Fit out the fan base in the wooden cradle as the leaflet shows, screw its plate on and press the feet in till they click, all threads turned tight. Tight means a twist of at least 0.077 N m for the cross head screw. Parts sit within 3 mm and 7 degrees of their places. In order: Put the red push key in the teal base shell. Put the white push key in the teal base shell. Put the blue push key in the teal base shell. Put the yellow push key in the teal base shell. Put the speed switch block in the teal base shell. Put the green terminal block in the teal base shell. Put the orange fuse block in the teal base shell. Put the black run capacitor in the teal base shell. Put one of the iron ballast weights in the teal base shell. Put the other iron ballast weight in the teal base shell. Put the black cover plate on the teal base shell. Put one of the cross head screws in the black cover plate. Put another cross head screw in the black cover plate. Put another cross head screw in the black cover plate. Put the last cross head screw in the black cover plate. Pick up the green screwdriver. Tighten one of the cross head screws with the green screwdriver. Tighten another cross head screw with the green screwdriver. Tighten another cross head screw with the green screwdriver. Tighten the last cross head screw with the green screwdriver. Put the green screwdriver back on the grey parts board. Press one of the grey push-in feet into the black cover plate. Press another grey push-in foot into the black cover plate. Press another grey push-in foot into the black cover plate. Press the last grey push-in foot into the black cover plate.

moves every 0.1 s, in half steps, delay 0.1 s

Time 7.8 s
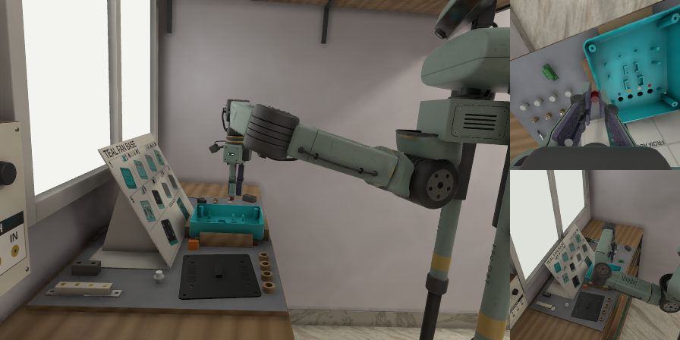C511 R485563503500600500487500401012e511509417

R450482394500426500500
R451490399500432500500
R458504413498442500500
R472538442498452500500
R483568467500460500500
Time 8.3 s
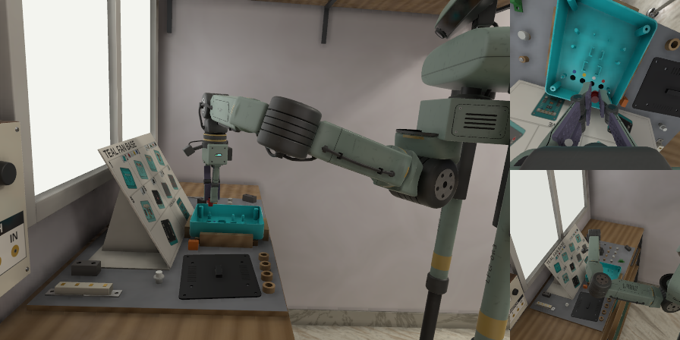C511 R474564479501600500545500411012e518508401

R493572486500476500500
R497558495
R502532500500500502500
hold
R500500500
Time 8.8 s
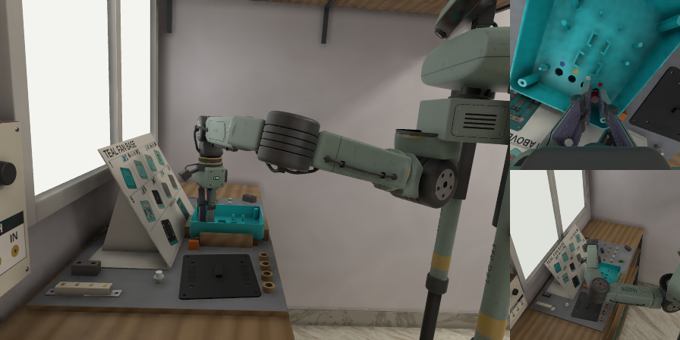C511 R473577478500600500554500416012e517513399

hold
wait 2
R500504500
R502508498
R502510498
R500510498
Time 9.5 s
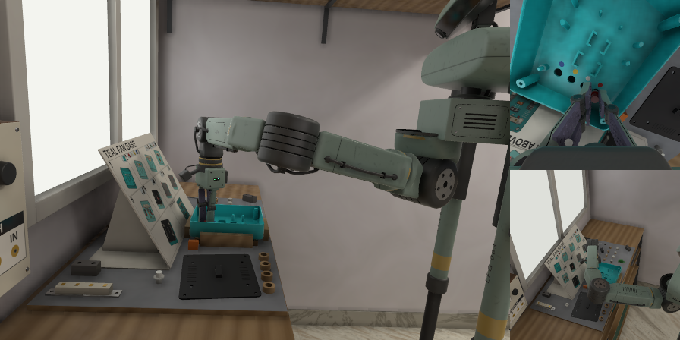C511 R473578477500600500554500416012e517513398

R500506500
hold
hold
R500510500
R500518500500500500510
